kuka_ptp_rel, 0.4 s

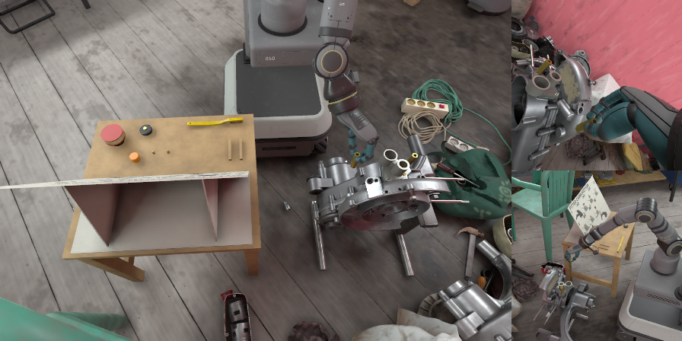R joints -39 31 -35 115 -66 -31 56, 538 132 533, 21 5 -98, 80 56 20, 5, tips 12 29 104, 20 46 105, 5 48 106. Torso joints 180. Base. Camera 881 -108 1099, -48 1 -88, 4 100 -1

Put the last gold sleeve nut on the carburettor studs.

PTP_REL {A1 -2.26, A2 12.93, A3 0.63, A4 -20.34, A5 -23.08, A6 -7.41, A7 25.01}
GRIP(0.0)
SET_thumb({thumb_x -0.7, thumb_y -1.8, thumb_z 1.0})
